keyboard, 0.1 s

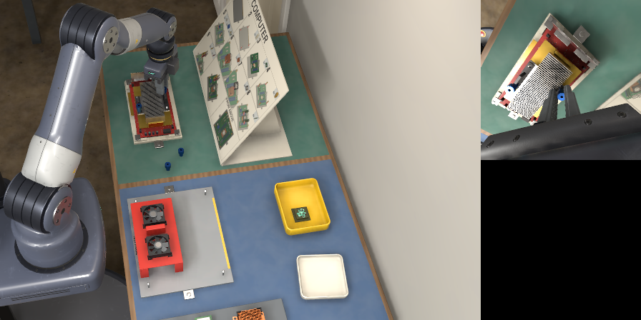R -130 1391 1270, 0 100 0, 35 0 94, 15. Base. Camera 2269, 5 80 60, 100 -6 0

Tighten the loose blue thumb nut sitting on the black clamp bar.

> d1 w1 e12 x5
